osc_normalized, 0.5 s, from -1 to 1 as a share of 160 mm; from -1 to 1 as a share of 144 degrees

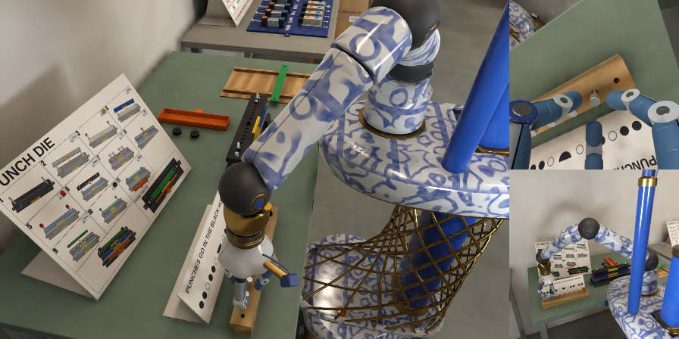R 324 478 901, 1 0 -100, 87 50 1, 30, tips 0 -22 147, 19 11 147, -20 12 147. Base. Camera 233 854 1530, 15 -73 -66, -98 -20 0

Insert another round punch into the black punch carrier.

[0.000, 0.002, -0.099, 0.000, 0.000, 0.000, 0.87, 0.000, 0.058, 0.000, -0.046, -0.027, 0.001, 0.045, -0.023, 0.001, 0.000, 0.000, 0.000]
